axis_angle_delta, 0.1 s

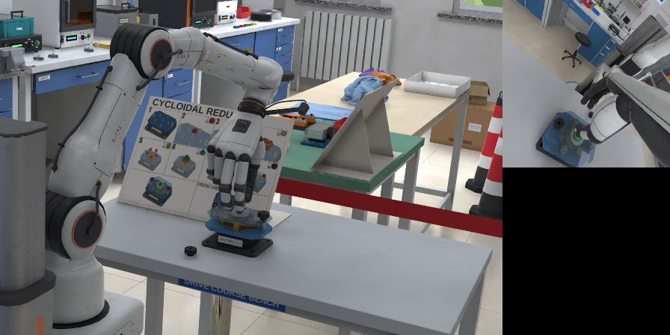R 501 -167 978, 0 1 -100, -100 -3 0, 52, tips 22 30 177, 34 103 178, 9 103 178, -14 57 94, -30 56 84. Base. Camera -1169 -852 1565, 89 36 -27, 39 -92 7

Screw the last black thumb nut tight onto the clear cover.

position: -1.6 1.6 0.0; rotation: -0.01 0.04 1.00 15.5; gripper: 5.2; thumb: 0.0 0.0 0.0; index: 0.0 0.0 0.0; middle: 0.0 -0.1 0.0; ring: 0.0 0.0 0.0; little: 0.0 0.0 0.0
base: 0.0 0.0 0.0
